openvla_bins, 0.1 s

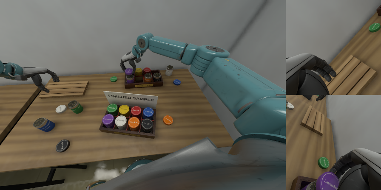R -92 -160 624, -2 61 79, -91 -34 24, 48, tips 15 14 124, 21 78 125, 4 78 125. L -500 -56 521, 0 62 78, -4 78 -62, 65, tips 15 -7 125, 22 -87 125, 4 -86 125. Base. Head -20 51. Camera 517, 0 -62 -78

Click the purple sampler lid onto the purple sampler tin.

128 129 129 128 128 128 89 128 128 128 128 128 128 128 128 128 128 128 128 128 128 128 172 128 128 128 128 128 128 128 128 128 128 128 128 128 128
